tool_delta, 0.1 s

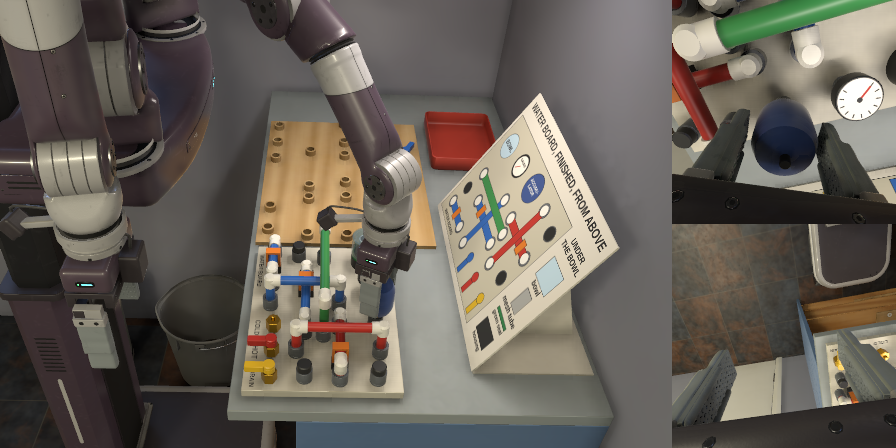R -232 581 522, 0 100 0, -1 0 100, 94. L 93 742 739, 0 100 1, 42 -1 91, 62. Base. Camera 828, 2 63 77, 100 -4 0

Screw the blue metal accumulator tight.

R500500500 L500500500500500443500 B500500500
